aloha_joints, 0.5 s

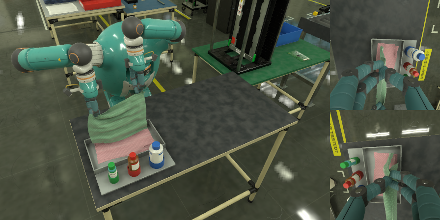R joints 144 96 -87 103 108 -101 -137, 492 -352 200, 12 -2 -99, -99 9 -12, 0, tips 0 4 142, 12 17 144, -12 15 146. L joints 151 11 -69 44 -79 106 63, 499 -169 250, 13 -2 -99, 99 -9 13, 0, tips 0 -3 143, 12 -10 144, -12 -1 146. Torso joints 322. Base. Camera 1188 -483 798, -64 40 -66, 52 85 1
[2.644, 0.192, -1.207, 0.765, -1.383, 1.845, 1.104, 0.00, 0.000, -0.003, 0.143, 0.012, -0.010, 0.144, -0.012, -0.001, 0.146, 2.506, 1.679, -1.515, 1.793, 1.886, -1.755, -2.384, 0.00, 0.000, 0.004, 0.142, 0.012, 0.017, 0.144, -0.012, 0.015, 0.146, 0.322, 0.000, 0.000, 0.000]

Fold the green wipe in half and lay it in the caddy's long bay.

[2.594, 0.212, -1.218, 0.840, -1.390, 1.810, 1.140, 0.00, 0.000, -0.013, 0.137, 0.012, -0.006, 0.143, -0.012, 0.010, 0.141, 2.453, 1.685, -1.527, 1.817, 1.863, -1.692, -2.384, 0.00, 0.000, 0.013, 0.137, 0.012, 0.015, 0.143, -0.012, 0.003, 0.142, 0.322, 0.000, 0.000, 0.001]
